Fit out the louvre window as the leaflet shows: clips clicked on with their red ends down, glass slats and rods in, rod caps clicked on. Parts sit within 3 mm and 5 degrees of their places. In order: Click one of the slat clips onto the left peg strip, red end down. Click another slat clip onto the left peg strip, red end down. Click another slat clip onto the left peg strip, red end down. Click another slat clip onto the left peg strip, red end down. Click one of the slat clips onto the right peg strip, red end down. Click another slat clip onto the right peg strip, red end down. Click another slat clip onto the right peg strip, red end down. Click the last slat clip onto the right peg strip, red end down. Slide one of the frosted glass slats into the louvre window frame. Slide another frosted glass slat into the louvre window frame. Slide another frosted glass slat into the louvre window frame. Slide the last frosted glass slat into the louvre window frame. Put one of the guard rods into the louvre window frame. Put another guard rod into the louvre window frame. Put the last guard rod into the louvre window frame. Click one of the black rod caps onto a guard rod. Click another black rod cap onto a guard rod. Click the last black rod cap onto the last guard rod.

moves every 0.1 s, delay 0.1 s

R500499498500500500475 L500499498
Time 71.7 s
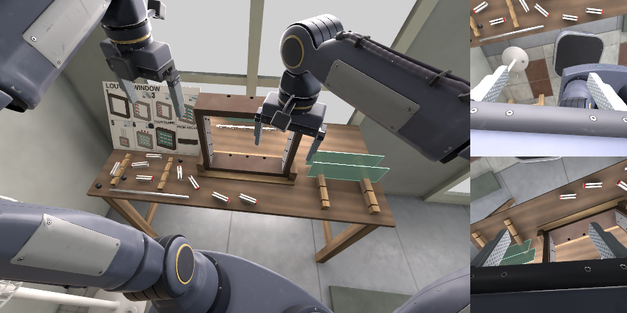C551 R527595328500600500408500539110e570540263 L457573340500600500592500461110e435536268

R499503500502500499500 L497498503
R497509503504501498500 L493495510501499500500
R495521504505501498500 L487502518501499499500
R493535505505501498500 L483514523501499499500
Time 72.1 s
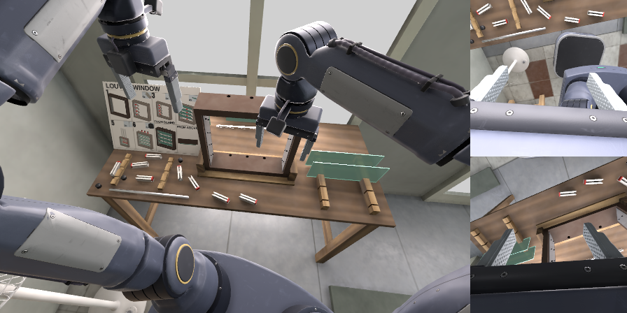C551 R526598330502600504408500540087e569540263 L455572343500600500592500461110e435536270

R492544505506501497500 L480522528501499499500
R491549504506501497500 L478525530
R490551504507501497500 L477524532
R490549505507501497500 L477522534500500500500
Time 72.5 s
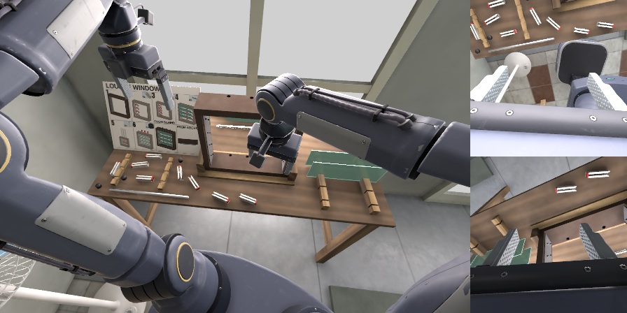C551 R522619332507599512409501542085e567541266 L446582356502600501593499462110e435537278

R489550505508500497500 L476522535
R488550505509499496500 L476522535499501501500
R487548504509499496500 L479521531
R487549505509499497500e471512521 L481522529
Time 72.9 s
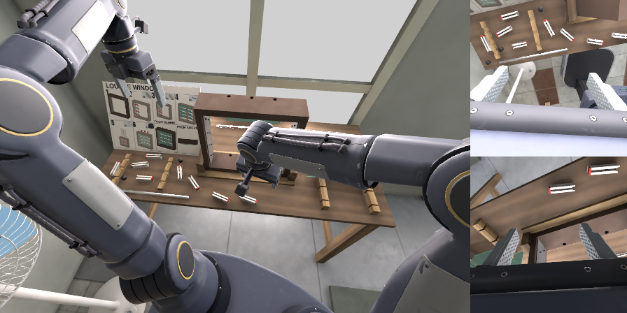C551 R517641335512596523409502542085e559543273 L435592372501600499592498461110e434540292

R488549506509499497500 L484517524501501501500
R490548507508499498500 L487510519
R493546506507499498500 L491505512501500501500
R496539506506500498500 L497501504
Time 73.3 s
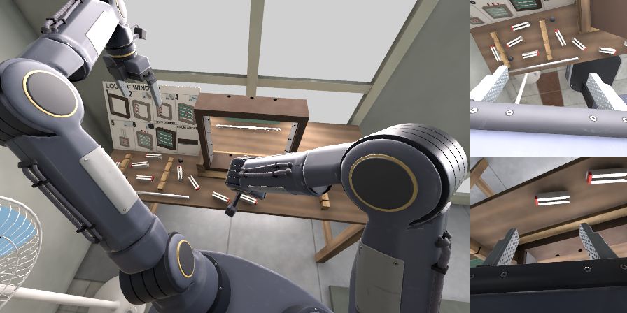C551 R512663338516592535409501541085e544550282 L429599382501600499592499461110e433544304

R499529505504500499500
R500523504503500499500
R501515503502500500500
L501499499
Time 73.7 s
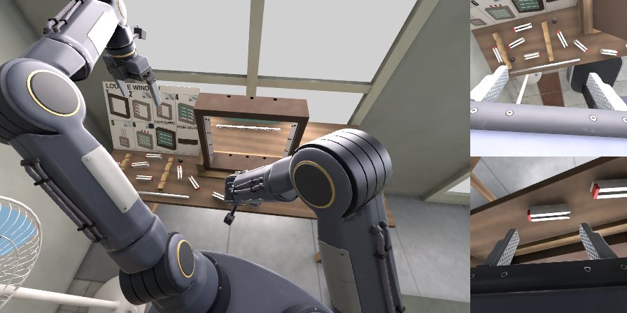C551 R511676340518590540409501541085e531557286 L428599383500600500592500461110e433545305

hold
hold
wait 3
R501499498 L501498497
hold
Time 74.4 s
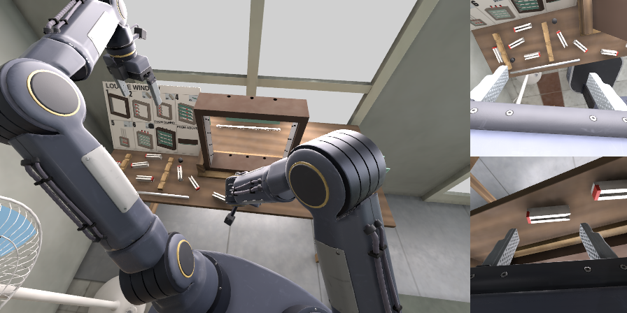C551 R511677341518590540409500540085e530558287 L428599383500600500592500461110e433545305

L501498498
R500499499
hold
R500501500
R501508502
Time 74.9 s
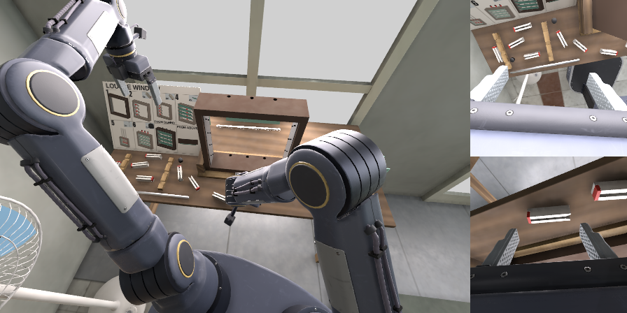C551 R511677340518590540409500540085e530558287 L429599383500600500592500461110e433545304

R502516504500499500500e494512509
R502520504e492515511
R502520504e491515509
R502515503501500500500e492512507
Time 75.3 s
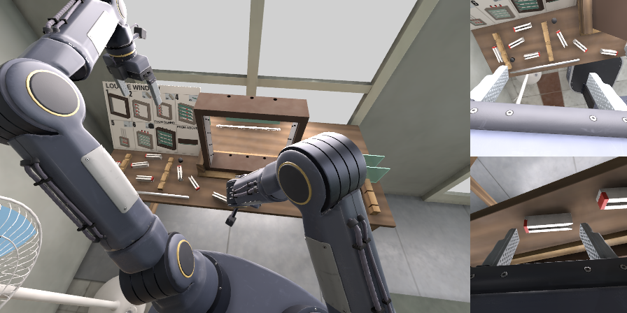C551 R512684343517590540408500540085e528562290 L429599383500600500592500461110e433545304

R502509501
R501504499
hold
hold
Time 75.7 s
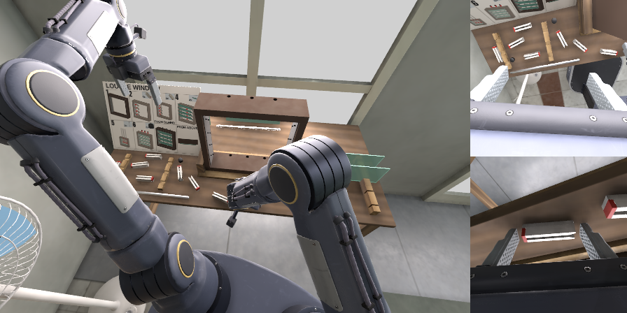C551 R512688343518590540408500540085e525565292 L429599383500600500592500461110e433545304

R500499499500500500460
R500499499500500500460
R501499499500500500460
R501499499500500500460
R500499499500500500460
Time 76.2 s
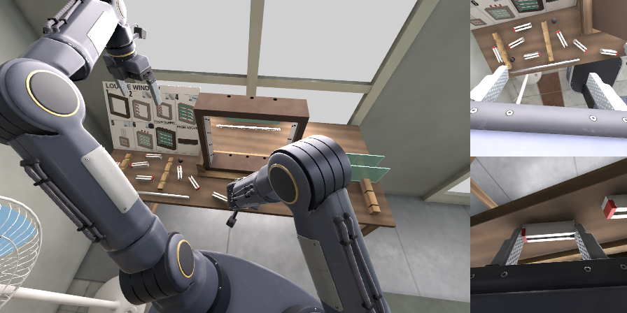C551 R513688343518590540408500540069e525565292 L429599383500600500592500461110e433545304

R500499499500500500490
R501499499500500500490
R501500499500500500490
R500500499
hold
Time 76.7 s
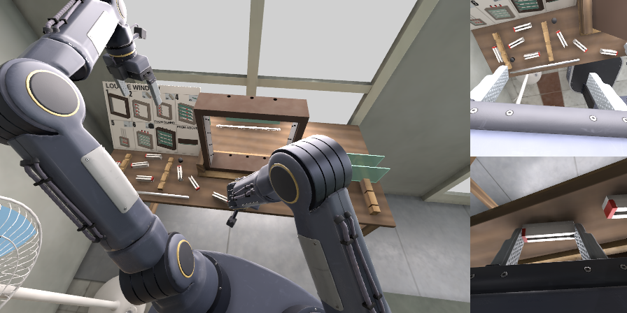C551 R512688343518590540408500540069e526565292 L429599383500600500592500461110e433545304

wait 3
R501492499
R500484499501499501500
R497472499504497506500
R493460500507494510500
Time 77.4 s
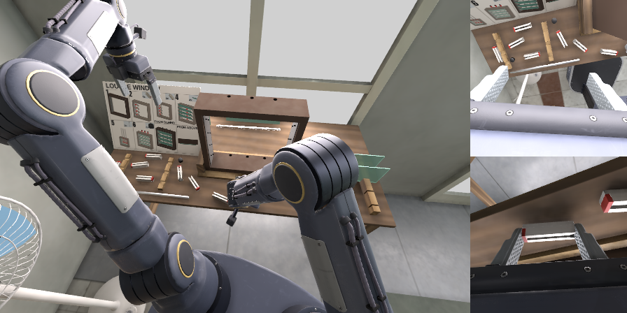C551 R512685343517590541408500539069e527563291 L429599383500600500592500461110e433545304

R490452502508492512500
R489450504508492513500
R487450505508492513500
R486450506508492513500
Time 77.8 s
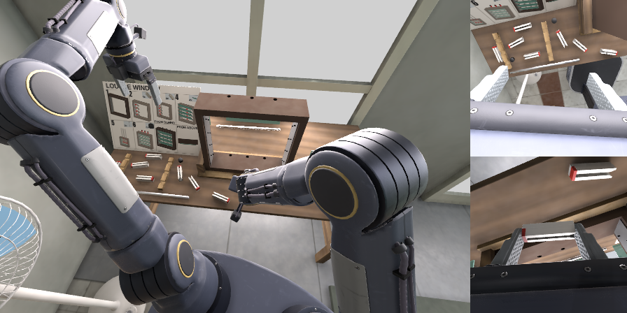C551 R508665345497586551406480528069e535550279 L429599383500600500592500461110e433545305

R485450507507492513500
R485450509507492514500
R485453510507492514500
R485458509507493514500
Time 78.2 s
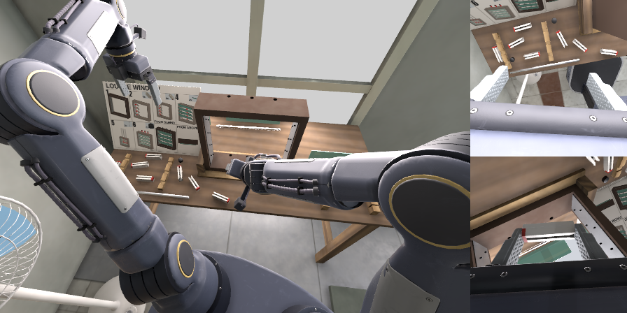C551 R502643348474577559410459514069e549542270 L429599383500600500592500461110e433545305

R485463510507493515500
R485470509507493515500e494496492
R487478511507494515500e480498494
R487483512507494515500e481502503
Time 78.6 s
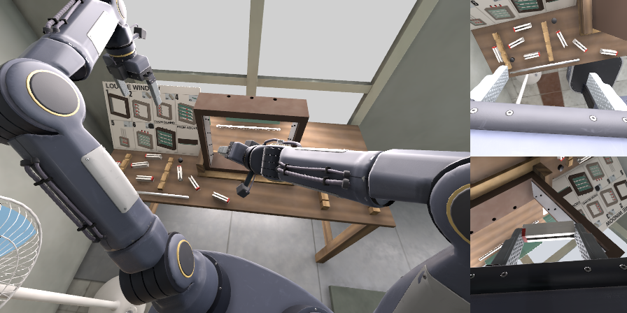C551 R495628353452562562420440499069e555540266 L428599383500600500592500461110e432545305

R490491514508494515500e486507514
R493497516509495515500e489512522
R494502518509495514500e491518529
R495506519510494513500e493522534
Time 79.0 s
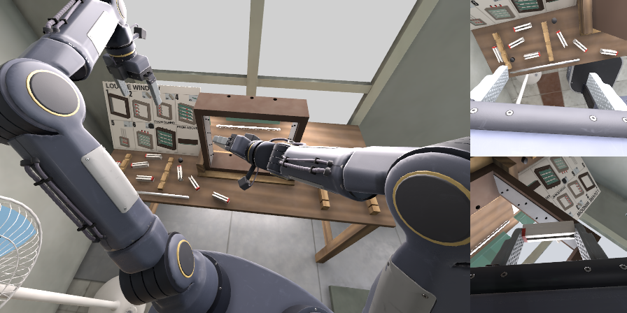C551 R490624360435542563437424485069e548543271 L428599383500600500592500461110e433545305

R497509519511494513500
R498512520512494512500
R498513520513495511500
R498513520513494511500
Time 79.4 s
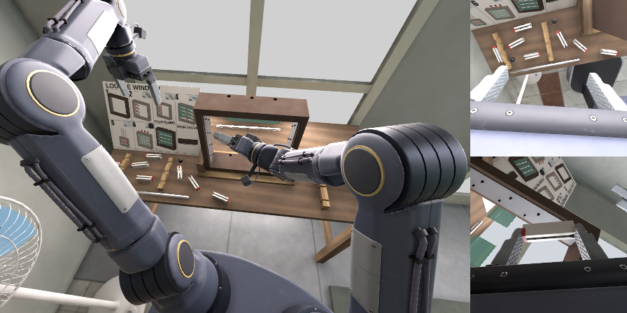C551 R488628369423519561454418467069e546554287 L428599383500600500592500461110e433545304

R498513520513494511500
R497514520513493511500
R495513518512493510500
R494512517512494510500
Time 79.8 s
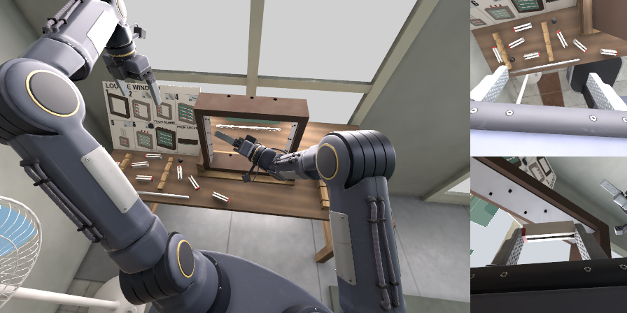C551 R487634378417494555471420447069e548573303 L428599383500600500592500461110e433545304

R492509513510494509500
R492505508508495507500
R492501505506497506500
R491499503505497505500
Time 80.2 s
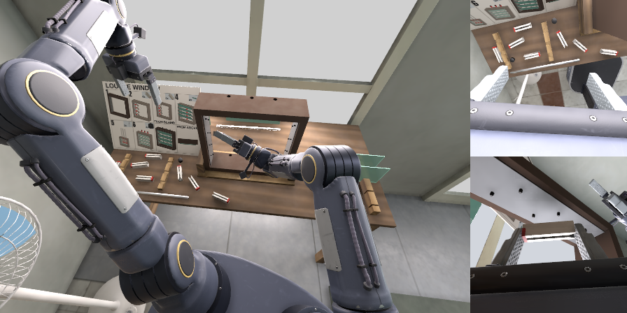C551 R483638385414475545487427433069e547591311 L428599383500600500592500461110e433545304

R495499501503498503500
hold
hold
hold
